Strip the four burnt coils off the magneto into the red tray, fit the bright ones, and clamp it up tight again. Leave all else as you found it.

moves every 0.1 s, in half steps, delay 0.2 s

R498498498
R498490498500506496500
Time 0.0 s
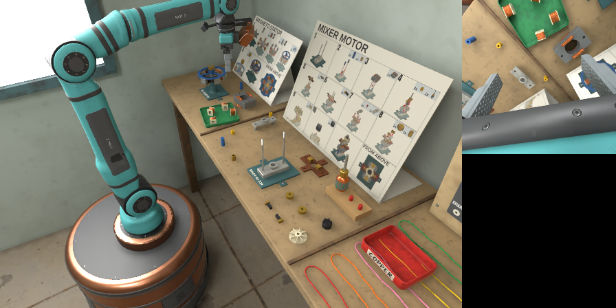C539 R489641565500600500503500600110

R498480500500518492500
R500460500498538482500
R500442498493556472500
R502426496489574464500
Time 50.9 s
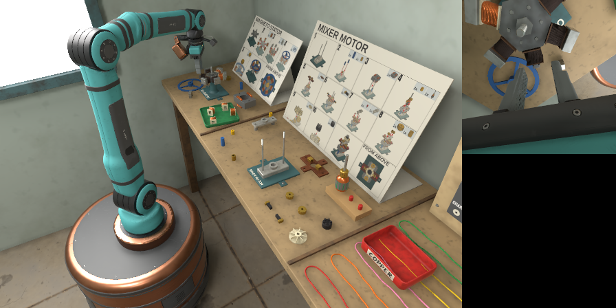C539 R453672620499600500490500400035

R498522498500500498465
hold
hold
hold
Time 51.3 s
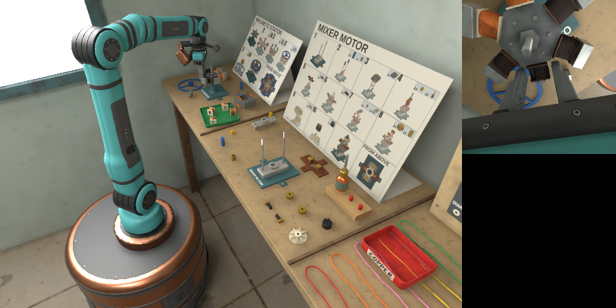C539 R455679621500600500490500400029

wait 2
R482500500
R466500501
R450500503
R444496503
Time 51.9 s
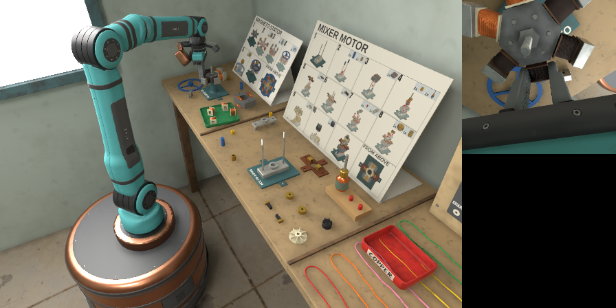C539 R454679621500600500490500400025

R450480503
R462462495
R495442466500504500500
R528432431500508500500
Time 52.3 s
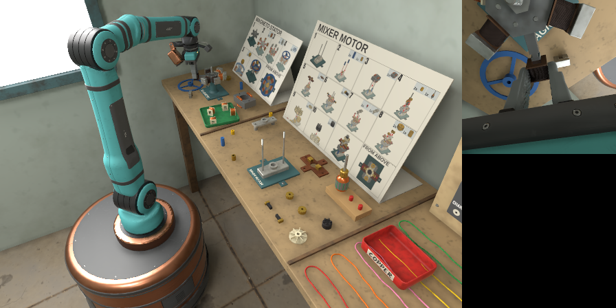C539 R445678622500600500490500400025

R559436394500514500500
R577446372500516500500
R583456362500518500500
R584460358500518500500
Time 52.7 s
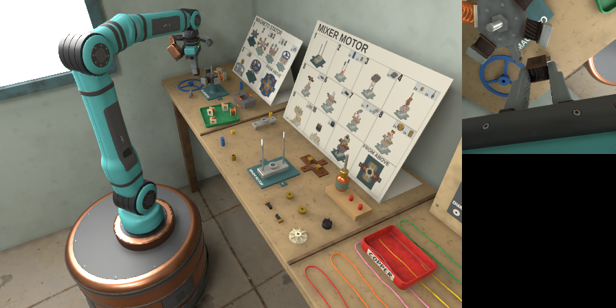C539 R450667610500600500485500401025

R586462356498518498500
R586462356498518498500
R586462356498518498500
R586462356498520498500
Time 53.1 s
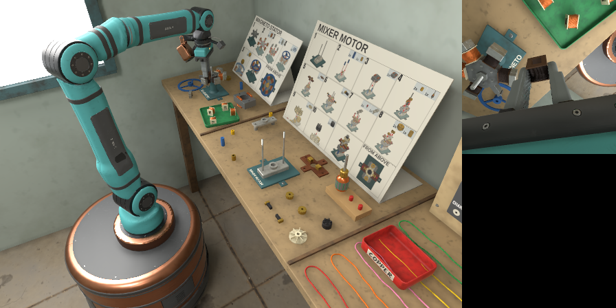C539 R465661586499600501475501403025

R588462356498520498500
R588462356498520498500
R588464356498518498500
R586464354498518498500
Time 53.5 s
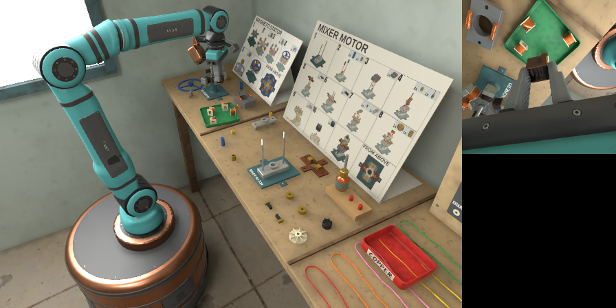C539 R480655562499600501464501407025

R586468354498518498500
R588472354498518498500
R588480354496520500500
R590486354496520500500
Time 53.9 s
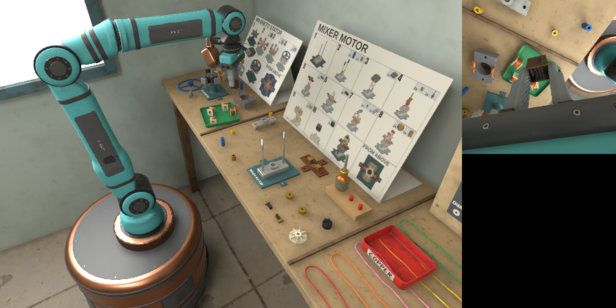C539 R495649538500600501455501411025

R590492354498520500500
R590496352498518498500
R590498352498518498500
R590498352498518498500
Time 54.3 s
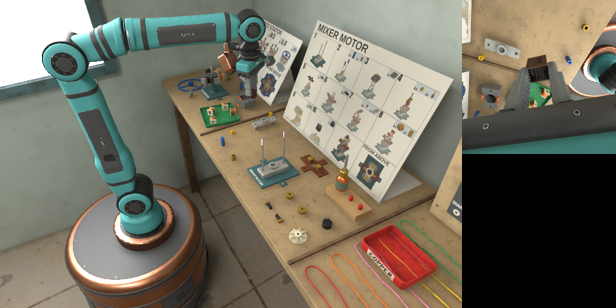C539 R510647513499600501445501417025

R590500352498520500500
R590498352498520500500
R590498352498520500500
R590500354498518498500
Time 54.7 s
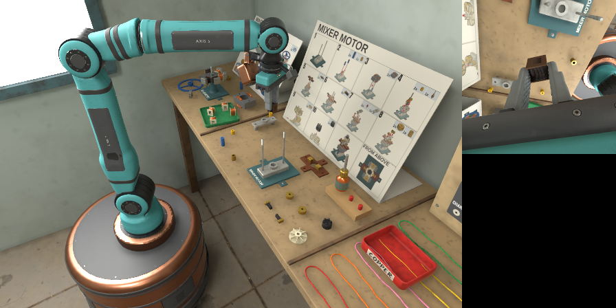C539 R526647488500600501436501423025

R590500354498518498500
R590500354498518498500
R590500352498520500500
R590502352498520500500
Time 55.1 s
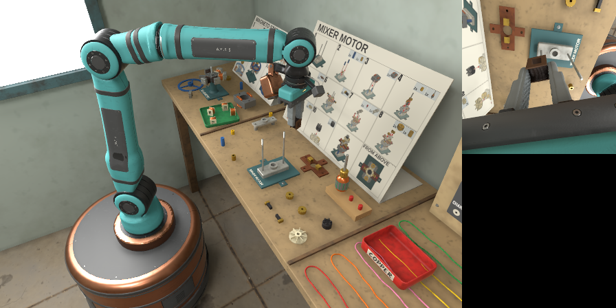C539 R541647463500600501428501430025

R590508354498520500500
R590516356498518500500
R588530358498518500500
R587544360498518500500
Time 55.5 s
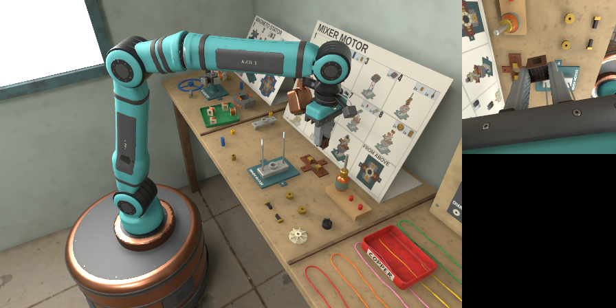C539 R557647438500600501421500439025

R583560366498518498500
R579572372498516498500
R577584378498516498500
R573594382498516500500
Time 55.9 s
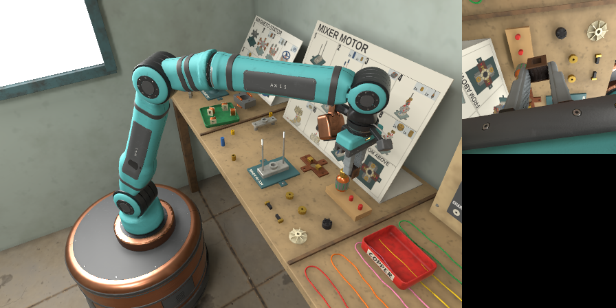C539 R571655415500600501415500448025

R563606398498514500500
R550612417498510500500
R533598449498506498500
R517576474500504498500
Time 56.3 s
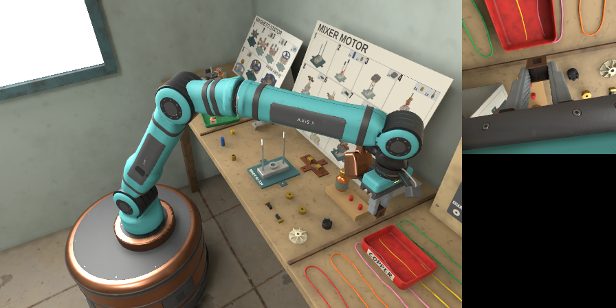C539 R584672395499600501410500456025

R506544492
hold
hold
hold
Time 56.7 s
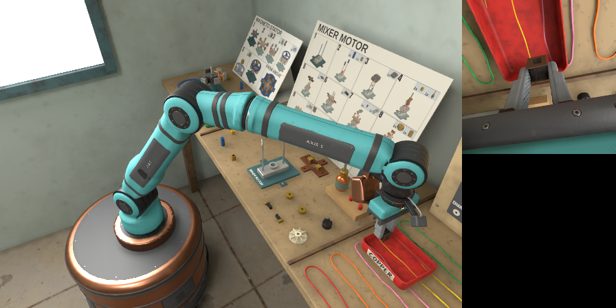C539 R587685389500600500409500458025

hold
hold
R498496504
R498496506
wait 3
R498512502
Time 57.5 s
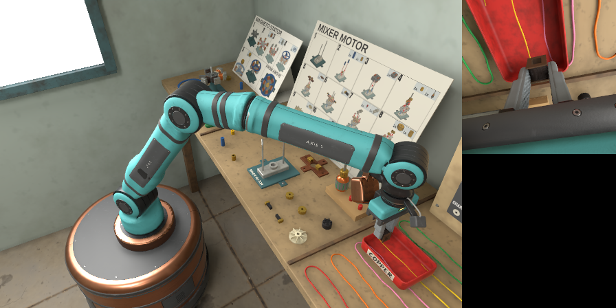C539 R587685390500600500409500458025

R498528502
R498542502
R498544500
R498536500
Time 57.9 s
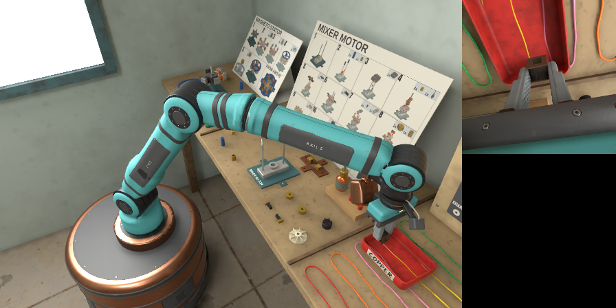C539 R587688390500600500409500458025

R498526500
R498512502
hold
hold
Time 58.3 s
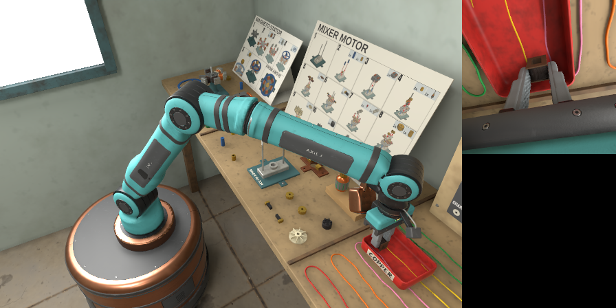C539 R587695390500600500409500458025

hold
R498498502500500500510
hold
hold
hold
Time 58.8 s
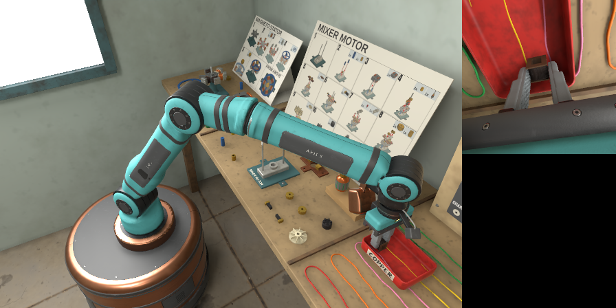C539 R587695390500600500409500458035

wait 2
R500468502
R498434504
R492388514
R483360528
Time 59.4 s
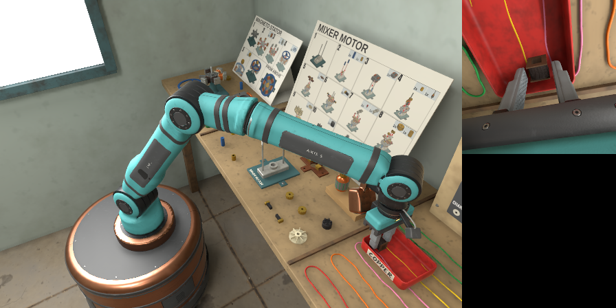C539 R587694390500600500409500458035

R469352555
R456360579
R445382605
R435400624
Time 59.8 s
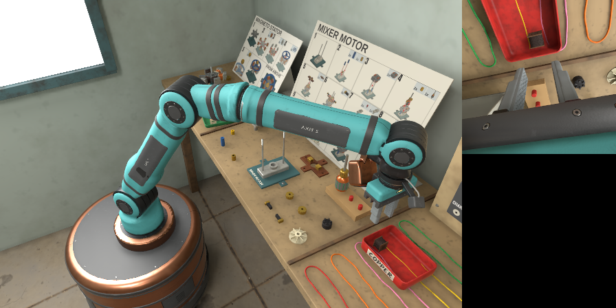C539 R584671395500600500409500458035

R429418634
R425428640
R424442642
R422454648500500500505
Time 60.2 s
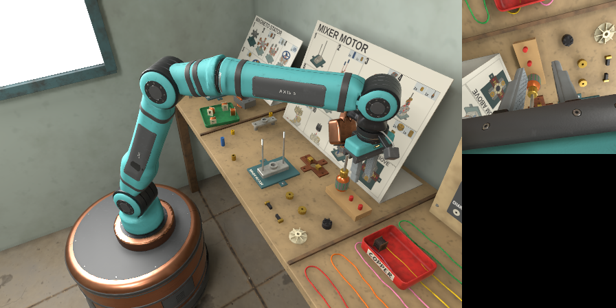C539 R573655416500600500409500458035

R422468650
R420478652
R420488652
R420494652
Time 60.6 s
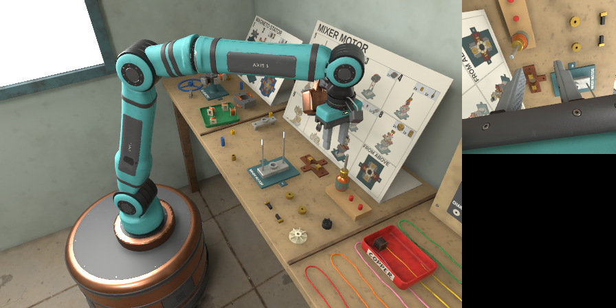C539 R560647441500600499409500458040

R420496652
R420498652
R418498652
R420498652
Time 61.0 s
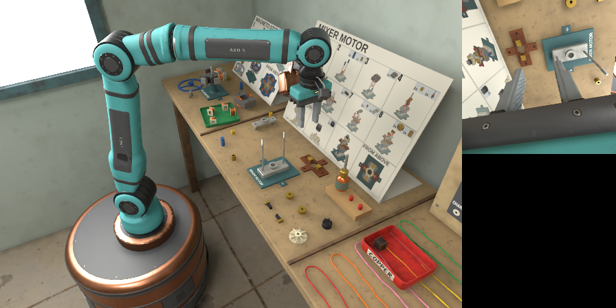C539 R547647467500600499409500458040

R420498652
R420498652
R420498650
R420500650
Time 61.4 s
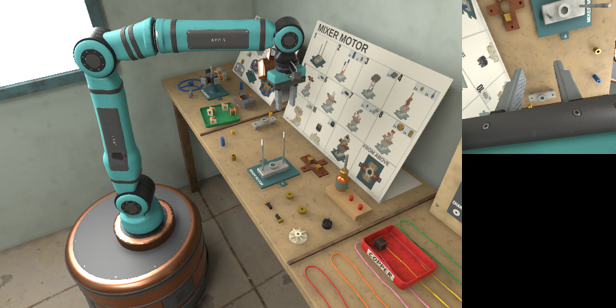C539 R533647493501600499409500458040

R420504650
R420506652
R420510652
R420514652
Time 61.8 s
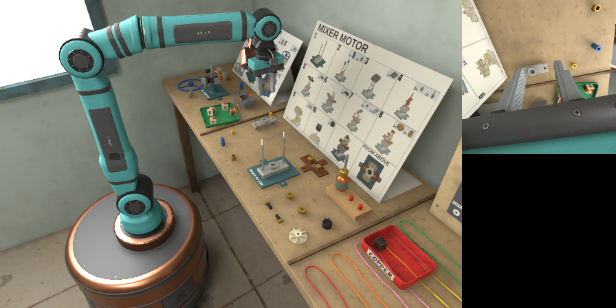C539 R520647518501600499409500458040

R420518652
R420520650
R422520650
R422520650
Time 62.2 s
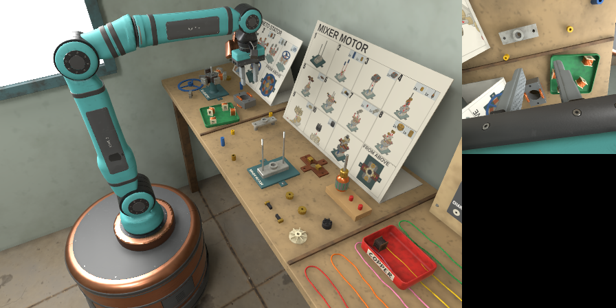C539 R506650544501600499409500458040

R422522652
R420522652
R420522650
R420522650
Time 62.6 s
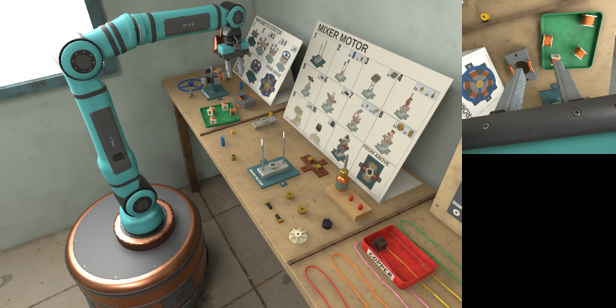C539 R493654570501600499409500458040

R422524650
R422522652
R422522652
R422522652
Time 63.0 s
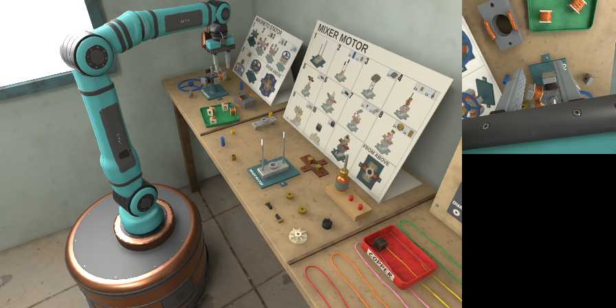C539 R479658595501600499409500458040

R422530650
R426536642
R441554612
R460566577
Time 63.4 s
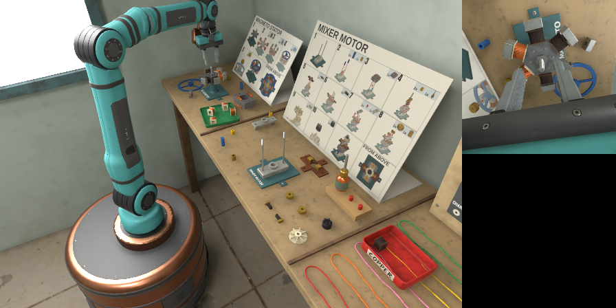C539 R466663621501600499409500458040

R479572541
R490564516
R496542504
R500522500502502500460
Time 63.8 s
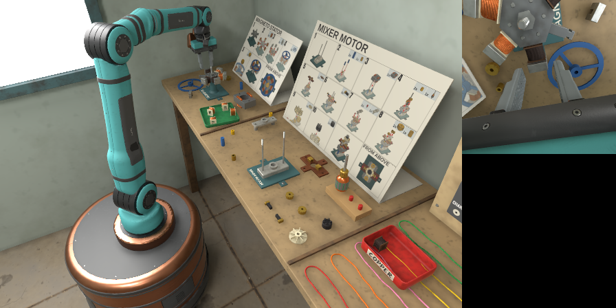C539 R459674634500600499409500458040

hold
hold
R498500498
hold
